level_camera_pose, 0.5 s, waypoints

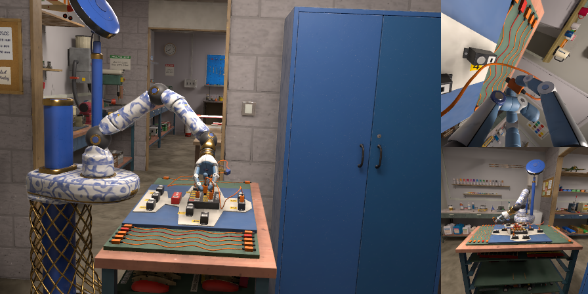R -37 396 1541, 1 59 -81, -10 -80 -59, 22, tips 0 28 102, 13 3 147, -14 1 148. Base. Camera 555, 1 15 99, 100 -4 0
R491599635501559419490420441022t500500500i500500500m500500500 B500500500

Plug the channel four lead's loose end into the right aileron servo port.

R491614631502554416489416447007t500500499i485496492m515500494
